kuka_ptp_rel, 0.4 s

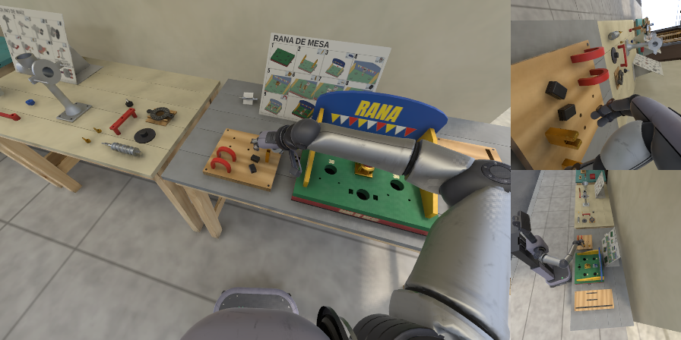R joints 98 45 74 106 -107 -36 -13, 550 -28 42, 45 -12 -89, 26 97 0, 63, tips 12 1 105, 20 77 106, 5 77 105, -8 34 55. Torso joints 717. Base. Camera 124 1 529, 58 2 -82, 3 -100 0

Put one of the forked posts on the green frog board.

PTP_REL {A1 0.01, A2 -0.14, A3 -0.24, A4 -0.07, A5 -0.20, A6 0.19, A7 0.23}
GRIP(63.2)
